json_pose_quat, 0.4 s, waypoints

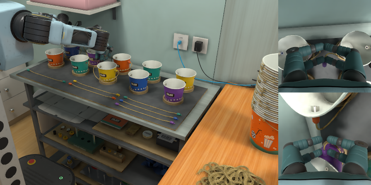R 656 -85 70, 50 9 -86, -86 7 -50, 8, tips 19 -12 109, 19 13 109, -19 13 109, -19 -13 109. L 649 92 122, 61 -4 -79, -8 -100 0, 0, tips 19 3 110, 19 -7 111, -19 -7 110, -19 7 110. Base. Camera -575 -1047 707, 75 44 -50, 51 -86 1
{"right": {"position": [0.656, -0.085, 0.070], "rotation": [0.220, -0.664, 0.699, -0.147], "gripper": 0.008, "thumb": [0.019, -0.012, 0.109], "index": [0.019, 0.013, 0.109], "middle": [-0.019, 0.013, 0.109], "ring": [-0.019, -0.013, 0.109]}, "left": {"position": [0.649, 0.092, 0.122], "rotation": [0.010, 0.946, -0.038, 0.321], "gripper": 0.000, "thumb": [0.019, 0.003, 0.110], "index": [0.019, -0.007, 0.111], "middle": [-0.019, -0.007, 0.110], "ring": [-0.019, 0.007, 0.110]}, "base": [0.000, 0.000, 0.000]}

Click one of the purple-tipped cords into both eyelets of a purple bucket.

{"right": {"position": [0.655, -0.085, 0.070], "rotation": [0.223, -0.664, 0.699, -0.145], "gripper": 0.000, "thumb": [0.019, -0.004, 0.109], "index": [0.019, 0.005, 0.109], "middle": [-0.019, 0.014, 0.110], "ring": [-0.019, -0.014, 0.109]}, "left": {"position": [0.636, 0.098, 0.114], "rotation": [0.119, 0.886, 0.344, 0.286], "thumb": [0.019, -0.001, 0.107], "index": [0.019, 0.000, 0.106], "middle": [-0.019, -0.002, 0.106], "ring": [-0.019, 0.001, 0.106]}}
